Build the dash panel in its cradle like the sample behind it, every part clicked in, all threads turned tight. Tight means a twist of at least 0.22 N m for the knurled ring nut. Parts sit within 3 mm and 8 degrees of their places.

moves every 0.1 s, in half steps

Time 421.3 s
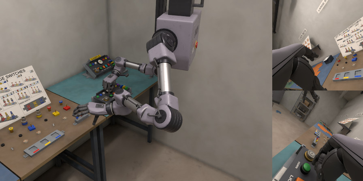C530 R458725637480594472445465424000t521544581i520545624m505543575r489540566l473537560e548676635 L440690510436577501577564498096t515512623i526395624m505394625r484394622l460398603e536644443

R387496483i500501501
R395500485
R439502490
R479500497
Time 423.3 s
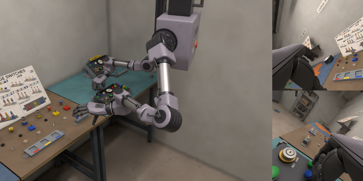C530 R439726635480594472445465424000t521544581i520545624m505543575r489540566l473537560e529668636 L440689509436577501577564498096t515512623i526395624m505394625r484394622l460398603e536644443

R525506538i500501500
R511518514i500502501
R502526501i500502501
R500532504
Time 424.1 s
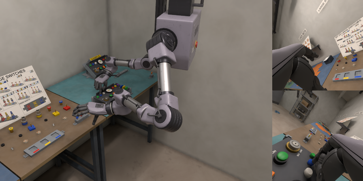C530 R442728642480593470446464424000t521544581i521550626m505543575r489540566l473537560e529666641 L440690510436577501577564498096t515512623i526395624m505394625r484394622l460398603e536644444

R504508491
R504484491
R518480513i500496498
R532486541i500498499
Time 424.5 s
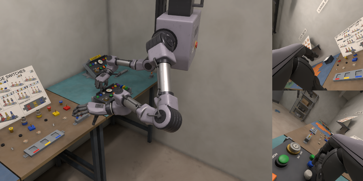C530 R444726643480594472445466424000t521544581i520546624m505543575r489540566l473537560e532669640 L440689509436577501577564498096t515512623i526395624m505394625r484394622l460398603e536644443

R525504536i500501500
R509516513i500501501
R499526502
R501532507
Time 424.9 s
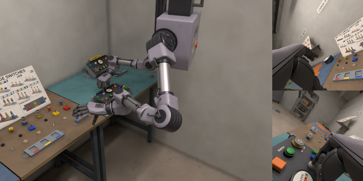C530 R446728647480594471445465424000t521544581i520548625m505543575r489540566l473537560e534668643 L440689510436577501577564498096t515512623i526395624m505394625r484394622l460398603e536644444

R505534509
R506538505
R506538501i500496499
R505534498i500494498
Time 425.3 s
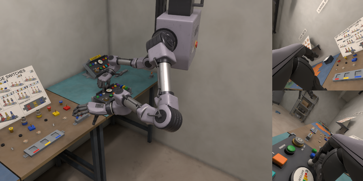C530 R447728648479593470446464424000t521544581i521552626m505543575r489540566l473537560e533667645 L440690510436577501577564498096t515512623i526395624m505394625r484394622l460398603e536644444

R502508492
R504482491
R518478508i499494498
R533488533i500499500
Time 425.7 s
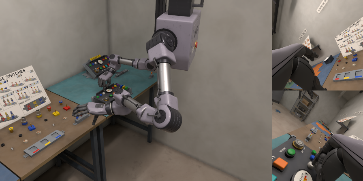C530 R449725649480594472445466424000t521544581i520545624m505543575r489540566l473537560e536669644 L440689510436577501577564498096t515512623i526395624m505394625r484394622l460398603e536644443

R542500543i500501500
R541502541i500502501
R526500525i500502501
hold
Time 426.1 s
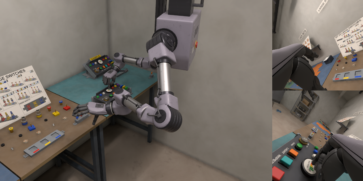C530 R456726656480594472445466424000t521544581i520546624m505543575r489540566l473537560e543670649 L440689510436577502577564498096t515512623i526395624m505394625r484394622l460398603e536644443

hold
hold
R500510500
R500520500
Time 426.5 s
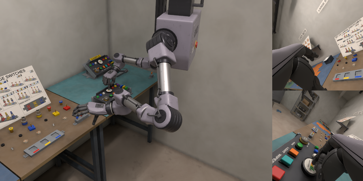C530 R456727656480594472445466424000t521544581i520547624m505543575r489540566l473537560e543670649 L440689510436577501577564498096t515512623i526395624m505394625r484394622l460398603e536644444

R501528503
R501532507
R503536508
R505538504
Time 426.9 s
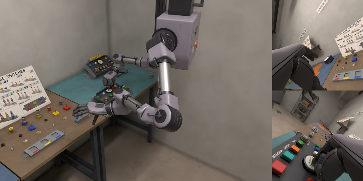C530 R456729657480593470446464424000t521544581i521551626m505543575r489540566l473537560e540668650 L440689510436577502577564498096t515512623i526395624m505394625r484394622l460398603e536644444

R504538500i500497499
R503534497
R502508492505502498500i499494498
R501482489
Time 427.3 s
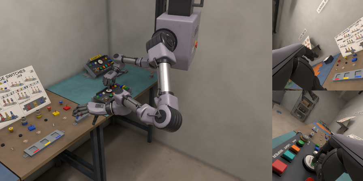C530 R456728657480594471445465424000t521544581i521550625m505543575r489540566l473537560e541669651 L440690510436577501577564499096t515512623i526395624m505394625r484394622l460398603e536644444

R511478509i499491497
R521484540i500498499
R528496555i500501500
R527500552
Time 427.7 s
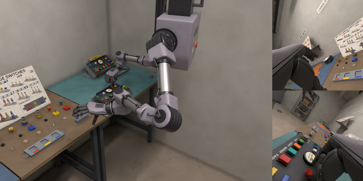C530 R460726665480594472445466424000t521543581i520545624m505543575r489540566l473537560e545668654 L440689510436577502577564498096t515512623i526395624m505394625r484394622l460398603e536644443

R516508532i500502501
R504516511
R501526503
R502532505
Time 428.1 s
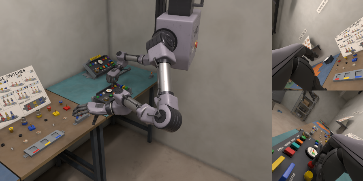C530 R462728668480594472445465424000t521544581i520547625m505543575r489540566l473537560e544667657 L440689510436577501577564498096t515512623i526395624m505394625r484394622l460398603e536644444

R506534507
R504538502i500499500
R503538497
R502532495i500494498
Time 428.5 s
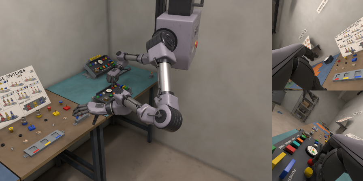C530 R462728669480593470446464424000t521544581i521552626m505543575r489540566l473537560e542665659 L440690510436577502577564498096t515512623i526395624m505394625r484394622l460398603e536644444

R502508490
R504482491i499493498
R518478513i500494498
R530486540i500500499
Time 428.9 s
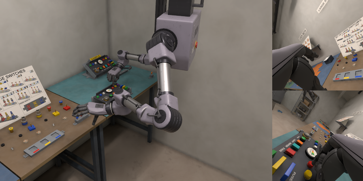C530 R463726669480594472445466424000t521544581i520545624m505543575r489540566l473537560e546667659 L440689509436577501577564498096t515512623i526395624m505394625r484394622l460398603e536644443

R525504536i500502501
R509516513
R501528503i500501500
R502534505i500501500
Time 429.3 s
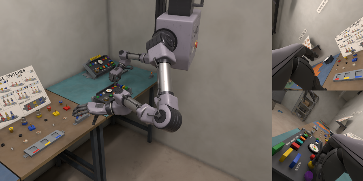C530 R466728674480594471445465424000t521544581i520547624m505543575r489540566l473537560e546665662 L440689510436577501577564498096t515512623i526395624m505394625r484394622l460398603e536644444

R505532509
R505536504
R507538499i500498499
R507532494
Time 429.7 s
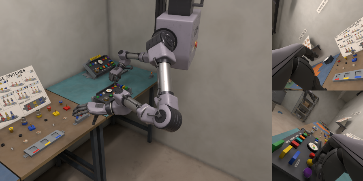C530 R466728676480593470446464424000t521544581i521551626m505543575r489540566l473537560e544663663 L440689510436577502577564499096t515512623i526395624m505394625r484394622l460398603e536644444

R507508490i500496499
R509482491i500495498
R522478514
R532486541
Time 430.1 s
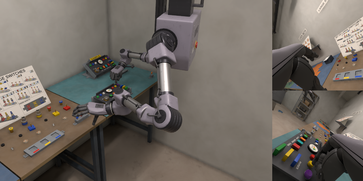C530 R469726677480594472445466424000t521544581i520545623m505543575r489540566l473537560e548665663 L440689510436577501577564498096t515512623i526395624m505394625r484394622l460398603e536644443

R524504535i500502501
R510518511
R500526500
R500532504
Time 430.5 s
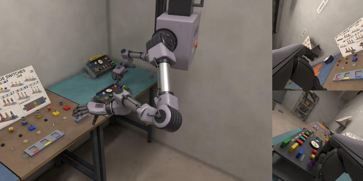C530 R471728681480594472445465424000t521544581i521549625m505543575r489540566l473537560e548663666 L440689510436577501577564498096t515512623i526395624m505394625r484394622l460398603e536644444

R505534509
R505538504
Ri500494498
R500530491i499493498
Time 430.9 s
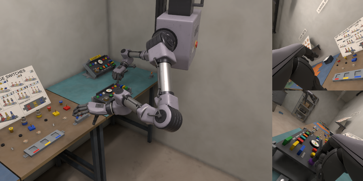C530 R472729683480593470446464424000t521544581i521556627m505543575r489540566l473537560e545661667 L440690510436577502577564499096t515512623i526395624m505394625r484394622l460398603e536644444

R497506488i499491497
R497482483i499490497
R499478488i499491497
hold
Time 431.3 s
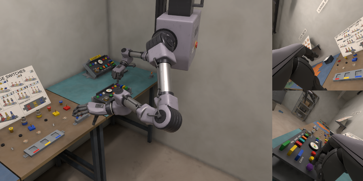C530 R471726680480594472445466424000t521544581i520545624m505543575r489540566l473537560e549664666 L440689510436577501577564498096t515512623i526395624m505394625r484394622l460398603e536644443

R499496502i500501500
hold
Ri500502501
hold
R500496500
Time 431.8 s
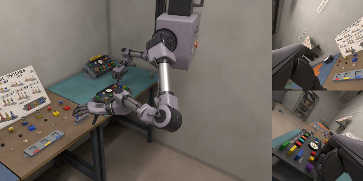C530 R471725681480594472445466424000t521544581i520546624m505543575r489540566l473537560e550664666 L440689510436577501577564498096t515512623i526395624m505394625r484394622l460398603e536644444

R500490500
R500486500
R500484500
R501488498
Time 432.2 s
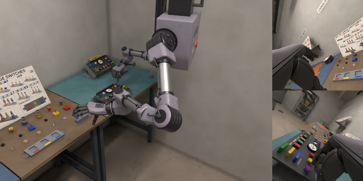C530 R471723681480594472445466424000t521544581i520546624m505543575r489540566l473537560e551664666 L440689510436577501577564498096t515512623i526395624m505394625r484394622l460398603e536644444

hold
R500500500
hold
hold
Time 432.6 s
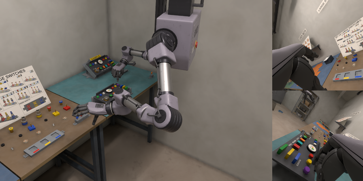C530 R471722680480594472445466424000t521544581i520546624m505543575r489540566l473537560e552664666 L440689510436577501577564498096t515512623i526395624m505394625r484394622l460398603e536644444

hold
hold
Rt500501508i501510503m500500504
Rt498492529i503529505m500505522
Rt495468542i504544503m500524541
